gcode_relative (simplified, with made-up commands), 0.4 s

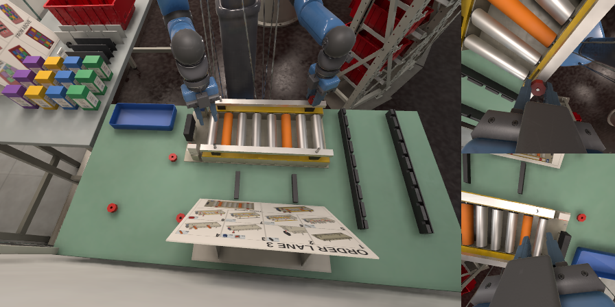R 379 -163 187, 20 4 -98, 18 -98 0, 33. L 307 213 119, 0 0 -100, -97 -25 0, 29. Base. Camera 777 -104 730, -44 0 -90, 12 99 -6

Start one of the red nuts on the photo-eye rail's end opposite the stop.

T2 G91 G1 X-0.3 Y-0.4 Z-0.2 A0.0 B0.0 C-45.8 S18.4
